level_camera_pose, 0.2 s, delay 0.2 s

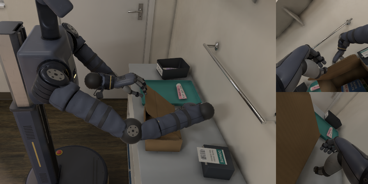R 280 745 811, -1 98 17, -8 -17 98, 56, tips 15 11 125, 21 82 125, 4 82 125, -12 83 122, -28 84 109. L 58 585 793, 74 67 6, -67 74 -6, 5, tips 15 -34 125, 21 -56 126, 4 -53 126, -12 -57 122, -28 -55 109. Base. Camera 1611, 4 59 81, 100 -6 0
R570686453499598517492483598056t500500500i500500500m500500500r500500500l500500500 L515646448574567506433574494005t500500500i500500500m500500500r500500500l500500500 B500500500

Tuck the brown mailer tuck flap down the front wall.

R568688452499598517494483598056l500501500 L515648449574567503433574497000t500491499i500507499m500504499r500506500l500502500
